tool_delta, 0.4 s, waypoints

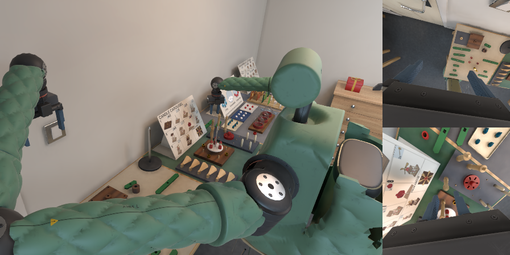R 210 844 1673, 0 100 0, 97 0 25, 36. L -434 476 731, 0 100 0, 52 0 86, 110. Base. Camera 1051, 3 50 86, 100 -6 0

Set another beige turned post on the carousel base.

R500499574500500500500 L500500500 B500500500
